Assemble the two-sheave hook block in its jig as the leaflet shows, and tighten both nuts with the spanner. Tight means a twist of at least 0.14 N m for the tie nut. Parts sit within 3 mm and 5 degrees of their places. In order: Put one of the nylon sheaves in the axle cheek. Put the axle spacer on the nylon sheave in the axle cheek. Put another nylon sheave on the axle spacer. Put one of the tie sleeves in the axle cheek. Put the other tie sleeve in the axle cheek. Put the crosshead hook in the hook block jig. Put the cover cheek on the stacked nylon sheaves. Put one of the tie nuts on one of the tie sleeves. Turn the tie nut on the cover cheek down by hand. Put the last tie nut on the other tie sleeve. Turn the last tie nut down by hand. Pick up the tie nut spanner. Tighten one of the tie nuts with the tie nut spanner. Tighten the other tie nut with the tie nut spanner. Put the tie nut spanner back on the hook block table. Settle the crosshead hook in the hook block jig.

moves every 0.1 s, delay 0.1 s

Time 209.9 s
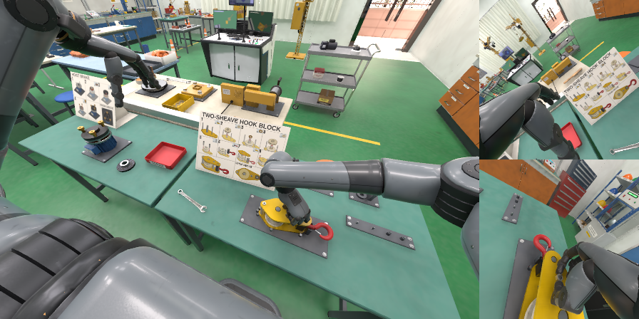C547 R553640312500600500545500411003t517531607i525558609m506544574r487540566e594551279 L436545357499600500459500409096t517513622i529394623m506393625r482393621e385558282

R499500501500557500500i500496498m500500497r500500497e520505487
R499500501500559500500m500500497r500500497
R499499502500558500500t501503499i500496498m500500497r500500497e529501477
R500499502500558501500t501505499i500494498m500500497r500500497e531496473
R501500502500559501500m500500497r500500497
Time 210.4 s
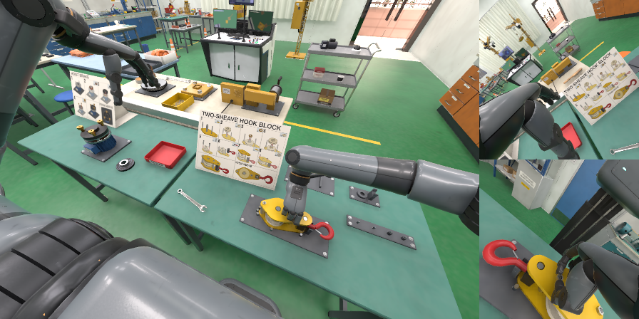C547 R552640313501600500445501417002t517532607i525556608m506544569r487540561e607552269 L436545357499600500459500409096t517513622i529394623m506393625r482393621e385558282

R501500501500559500500t501506499m500500497e533488465
R502500501500559500500m500500497r500501497
R502500501500556501500m500500497e522479469
R501500501501541501500t501505498
R501500500501525500500m500501498r500501499
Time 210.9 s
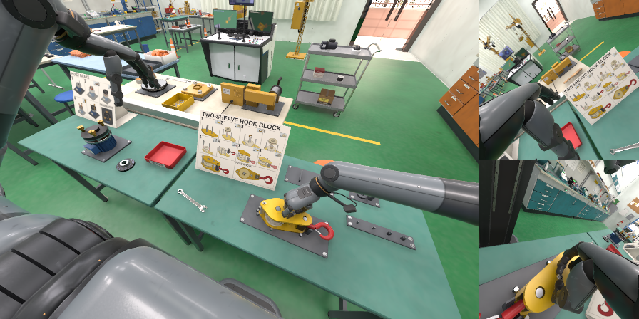C547 R553640314500600499400500507001t517533607i525556609m506544565r487541557e619544254 L436545357499600500459500409096t517513622i529394623m506393625r482393621e385558282

R501501500501518500500
R501501500500517500500t502504498r500501499
R501501500500517500500t502502499i500496498r500501500e496479502
R502501501501517500500i500497499m500500502r500500501
R502501501500516500500m500499503r500499502e494481504
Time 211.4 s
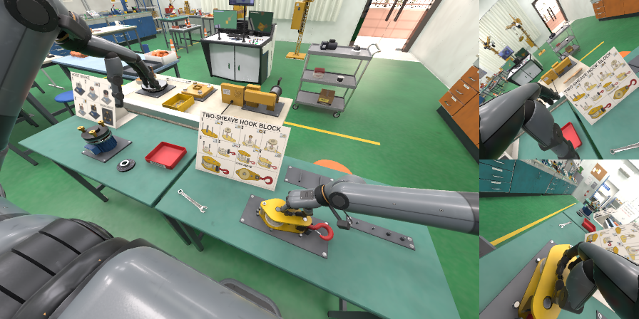C547 R553640314500600500409500540002t517532607i525556609m506545563r486543556e618534254 L436545357499600500459500409096t517513622i529394623m506393625r482393621e385559282

R501501500500515500500i500496498r500499502
R500501499500513500500t500504499m500500501r500500501
R500500499500513501500i499495497m500501499r500501500
R501500500500513501500t501506498m500501498r500501499
R500500500501513500500i500494497
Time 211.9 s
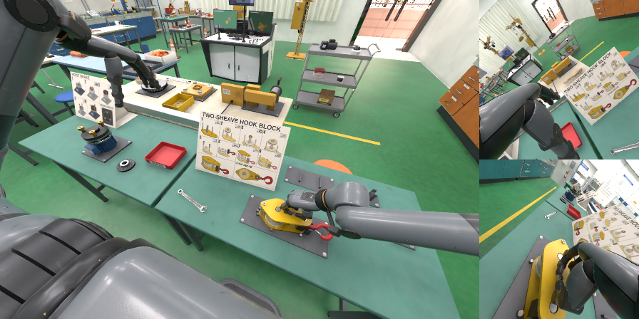C547 R553640314500600499422500563002t516532607i525556609m506545565r487542558e623542245 L436545357499600500459500409096t517513622i529394623m506393625r482393621e385559282

R500500500501513499500t502506498r500500499
R501500500500514500500t502505498i500495498m500500499r500500499
R501500500500513500500
R500501500500518500500t502503499i500497499
R501501499500535500500t502502499m500499501r500500501e501536483
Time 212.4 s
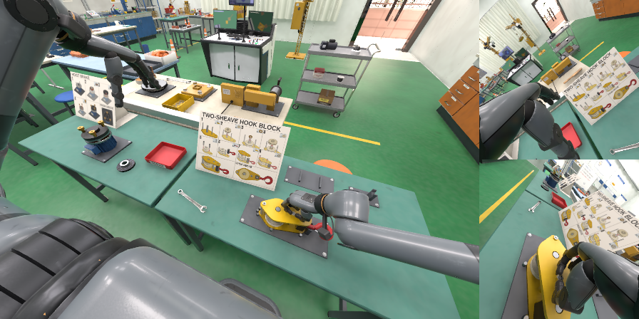C547 R554640314500600499440501580002t517532607i525555609m506545564r486543557e626555237 L436545357499600500459500409096t517513622i529394623m506393625r482393621e385559282

R502501499500551500500t502503499m500499502r500499502
R502501499501558500500t502504499i500497498e489547501
R501501499501560500500t501505498i500496497
R501501498500559499500i500495497m500501499r500501499
R500501498499554499500t501506497r500501498e471535531
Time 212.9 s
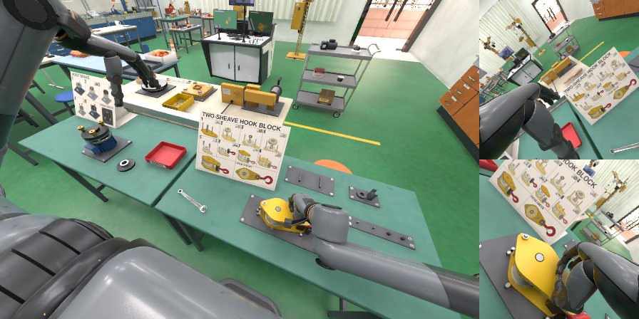C547 R555640313499600500531500595002t517532607i525556609m506544565r487542559e619578239 L436545357499600500459500409096t517513622i529394623m506393625r482393621e385558282

R500501498499541499500
R500501498500525498500m500500499
R500500499499512499500t502506498i500495497
Rt502505499i500496498
Rt502502500i500498499
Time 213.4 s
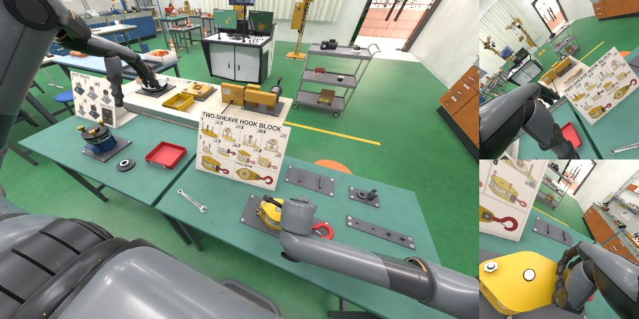C547 R555640312499600500575500566002t517532607i525555608m506545564r486543557e612586246 L436545357499600500459500409096t517513622i529394623m506393625r482393621e386558282

R500500499500499499500m500500502r500499501
Rt501503499r500499502
Rm500499503r500499503
R500501500
hold
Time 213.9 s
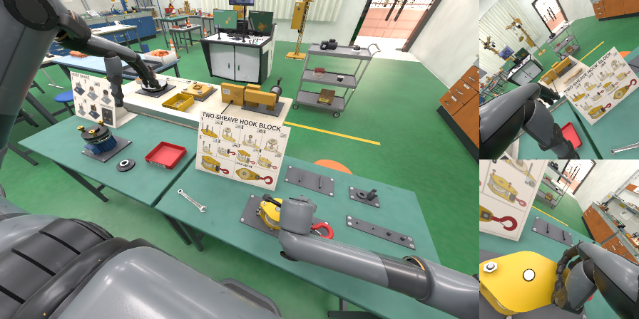C547 R555640312500600500575500566002t517532607i525556609m506544566r487542559e612586246 L436545357499600500459500409096t517513622i529394623m506393625r482393621e385558282

R500501500500497500500t500501500i500499500r500500499e503495501
R500500500500493500500t500499500i500501500m500501499
R500500500500487500500
R500500500500479500500t500498500i500502500
R500500501500466501500t500497500i500502500
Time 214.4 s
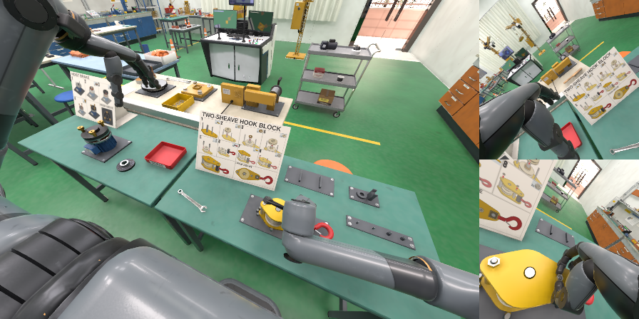C547 R555640312501600500565500576004t517531607i525557609m506545566r487541559e615582244 L436545357499600500459500409096t517513622i529394623m506393625r482393621e386558282

R500500502500452501500t500495501i500504500e526463476
R499500502500444501500t500494500i501509500m500499504r500499504
R499500501500442501500t500495501i501510500m500500505r500499505e519456482
R499500501501443501500t500496500i501508500m500500506r500499506
R499500501500445501500m500500506r500500505
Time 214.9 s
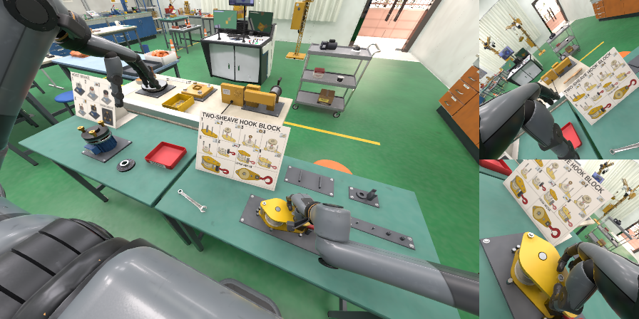C547 R554640314501600499478501598015t517524607i526566608m506544570r487540562e626561235 L436545357499600501459500409096t517513622i529394623m506393625r482393621e385558282

R499500501500455501500t500501500i500500501e498452521
R500499501500472501500t500504500i500496500m500499501r500500501
R501500501500483501500t500506499i499494499m500500497r500500497
R500500500500487501500t500506499i499494498
R500500500500487500500t500505499m500500497r500500497
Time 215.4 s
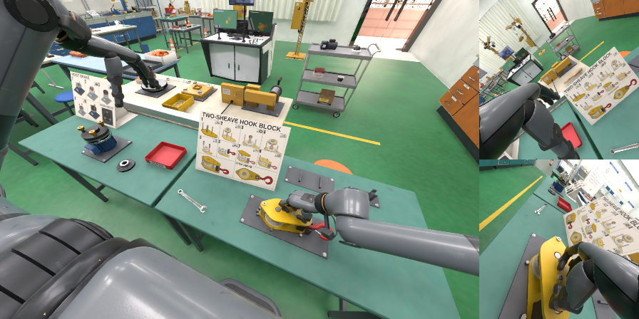C547 R554640314500600500426500567010t518527607i526564608m506544572r487540565e624543244 L436546357499600500459500409096t517513622i529394623m506393625r482393621e385559282

R499500499499487500500t500498501i500503501m500500503r500500503
R496501499499487501500e471455536
R498501500499487500500e450442548
R503500502500488499500t500498501i500501501e452453539
R504499502500487499500e471479522
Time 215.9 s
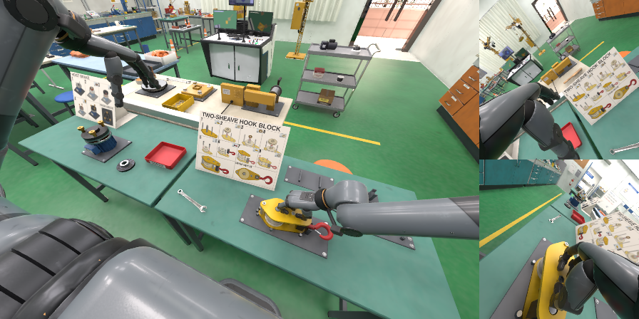C547 R553640314499600500412499547012t517527607i526566608m506544575r487540567e606520263 L436545357499600501459500409096t517513622i529394623m506393625r482393621e385558282

R501500499500483500500e488498511
R501501497500480500500e495506508
R501501497499479500500e495507508
R499501499499480500500e493507510
R498501500499478500500e491506511
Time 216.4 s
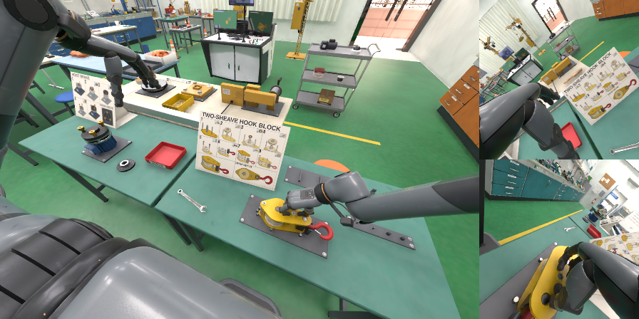C547 R553640314500600501401500516012t517526608i526566609m506544575r487540567e602521268 L436545357499600501459500409096t517513622i529394623m506393625r482393621e385558282

R497500500500466501500e489512514
R498499499500451501500e490524517
R499500498499444500500e491532517
R500500499499442500500e491537516
R499500499500442500500e487535516
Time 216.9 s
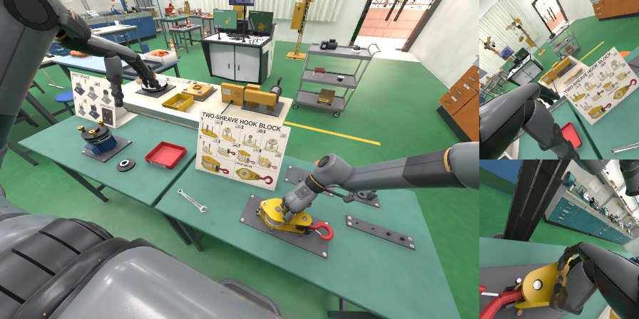C547 R552640313500600500419500441012t517526608i526566609m506544575r487540567e597534276 L436545357499600501459500409096t517513622i529394623m506393625r482393621e385558282

R499500499500443500500
R499500499500442500500
R499500499500442500500
R499500499500442500500
R499500499499443500500
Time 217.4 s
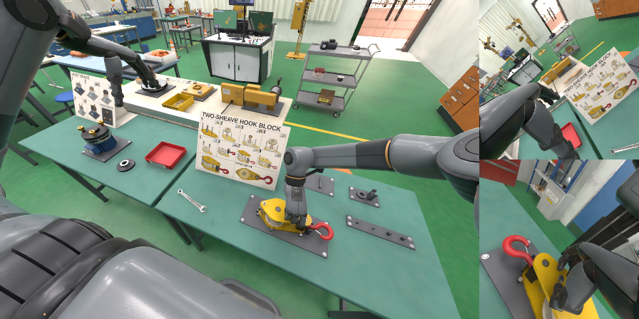C547 R553640312500600501512501401012t517526608i526566609m506544575r487540567e583536284 L436545357499600500459500409096t517513622i529394623m506393625r482393621e386558282

R499500499499455500500
R499499499499470501500
R499500499500484501500
hold
R500500500
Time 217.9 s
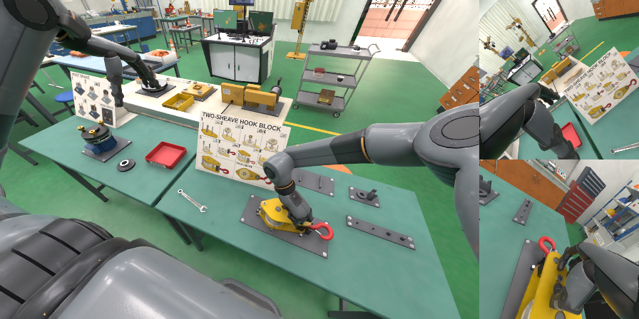C547 R553640312500600500566500425012t517526608i526566609m506544575r487540567e577532286 L436545357499600500459500409096t517513622i529394623m506393625r482393621e386558282

hold
Rt500502500i500498500
R500500500500501500500t500505500i500495500
R500500500500502500500
R500500499500502500500i500495500
R500500499500503500500t500502500i500495500
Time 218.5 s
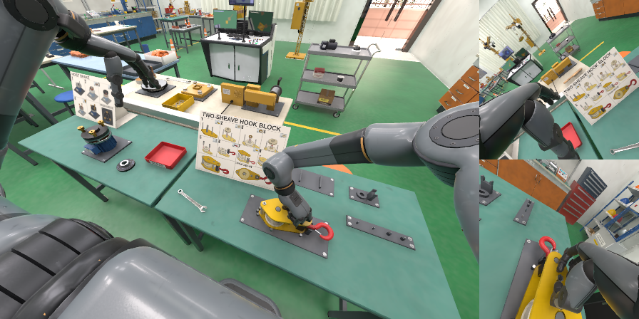C547 R553640312500600500565500424006t517530608i525561609m506544575r487540567e577533286 L436545357499600500459500409096t517513622i529394623m506393625r482393621e385558282

R500500500500504500500t500497500i500495500
R500500500500505500500i500495500
R500500500500509500500t500499499i500499499
R499500500500517500500t500503499i500498498m500500499r500500499
R498500500500533500500t501506498i500496497m500500497r500500497e513509497
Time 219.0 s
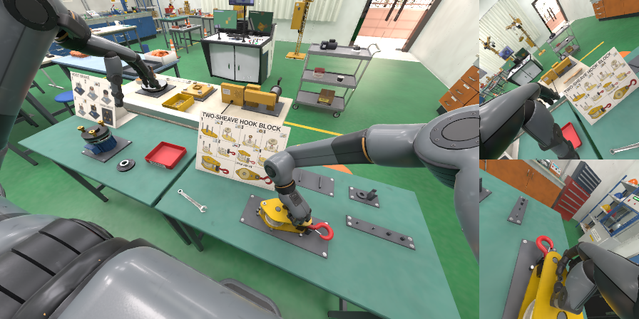C547 R553640312500600500555500416005t517528607i525557609m506544575r487540567e579534285 L436545357499600500459500409096t517513622i529394623m506393625r482393621e385558282

R498500501500548500500
R499500501500556500500m500500497r500500497
R500500501500558500500m500500497r500500497
R500500501500559500500t501504499i500496498m500500497r500500497e536503481
R500500501501559501500m500500497r500500497
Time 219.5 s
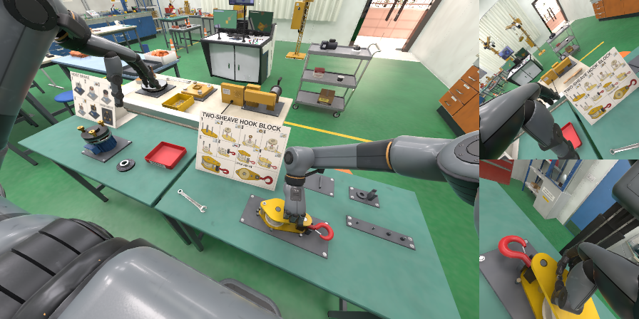C547 R552640313501600500466500406002t517531607i525556608m506544570r487541562e594539279 L436545357499600500459500409096t517513622i529394623m506393625r482393621e385558282

R501500502501559501500t501506499i500494498m500500497r500500497
R501500501500558501500m500500497
R501500501500558500500m500500497r500501497
R502501501501558500500m500500497
R502501501501558500500
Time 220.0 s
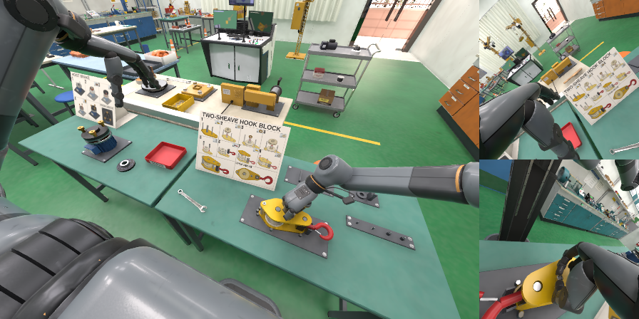C547 R553640314501600499401501487001t516532607i525555609m506544566r487541558e613537262 L436545357499600500459500409096t517513622i529394623m506393625r482393621e385559282

R502501501501558500500t502505498m500501498r500501499
R502501500501559500500
R502501500501559500500
R502501500501558500500e502496496
R502501499501558499500e506517496
